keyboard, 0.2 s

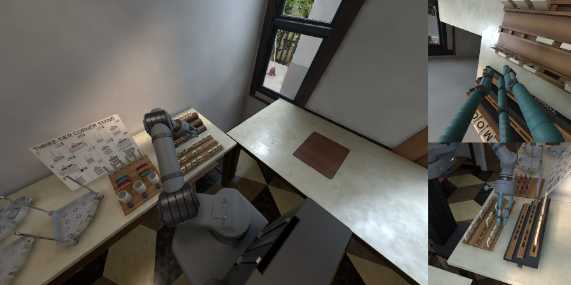R -127 726 705, 48 74 46, 25 39 -89, 27. Base. Camera 824, 0 76 65, 100 0 0

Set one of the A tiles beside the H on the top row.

> d7 f11 s21 k2 l1
